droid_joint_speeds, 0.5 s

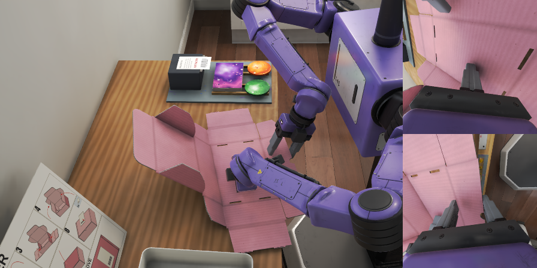R joints 111 7 70 131 -78 -89 61, 301 25 22, 37 0 -93, -93 -3 -37, 57. L joints 102 58 62 119 -56 -49 60, 434 100 17, 3 -58 -81, -1 81 -58, 0. Torso joints 656. Base. Camera 555 937 980, -2 -73 -68, -99 9 -7

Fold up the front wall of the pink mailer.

[0.08, 0.21, 0.19, -0.14, 0.34, -0.06, -0.40, 0.40, 0.01, 0.00, 0.00, 0.00, 0.01, -0.01, 0.01, 1.00, -0.003, 0.000, 0.000, 0.000]
